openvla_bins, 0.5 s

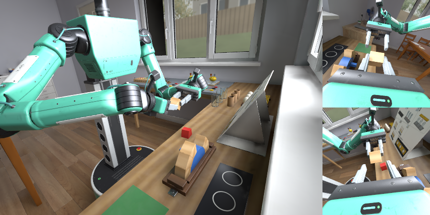R 25 -11 607, 56 6 83, 78 29 -55, 62. L 69 -27 663, -62 48 -62, -78 -28 56, 39. Base. Camera 430, -8 -93 -37

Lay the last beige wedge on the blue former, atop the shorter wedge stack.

128 127 130 128 128 128 144 129 128 129 128 128 128 1 128 128 128
